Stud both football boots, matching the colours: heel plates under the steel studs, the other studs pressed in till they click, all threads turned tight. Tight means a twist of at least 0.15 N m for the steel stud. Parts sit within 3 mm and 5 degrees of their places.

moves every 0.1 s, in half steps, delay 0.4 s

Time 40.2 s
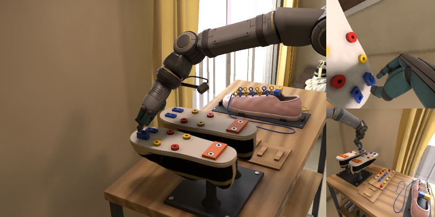C525 R482602452460588524449500414011t512523603i513556605m506538556e581546432

R591496623496502491500m500500502e518508548
R591498623496500491500e514516550
R591500623496500491500
R591508623493500492500m500500501
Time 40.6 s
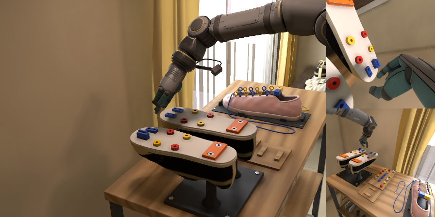C525 R494598468463590522448500414013t512522604i513557605m506537560e586543437

R587522617493502492500
R579554599493502492500
R568588577496502491500
R556616557496502491500
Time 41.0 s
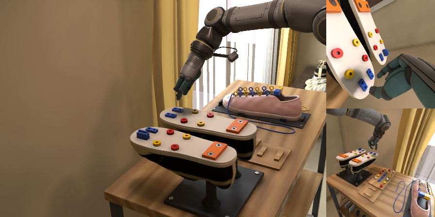C525 R508598487467592520448500415012t512522604i513557605m506537561e588545445

R547632543496502491500
R542638536495502493500
R536638530495500493500e491566534
R528622524e489562528
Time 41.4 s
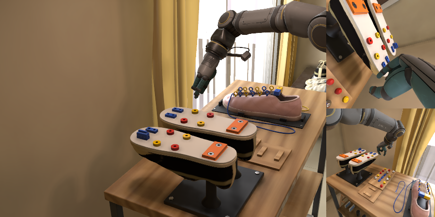C525 R520607503472594517447500415012t512522604i513557605m506537562e590551455

R518600514
R510564507
R505534503
hold
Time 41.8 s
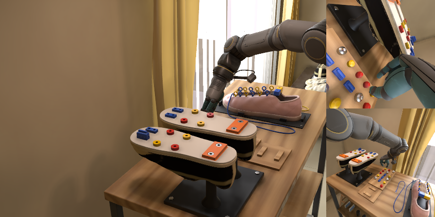C525 R527628508475596515447499415012t512522604i513557605m506537562e590559461

hold
hold
hold
hold
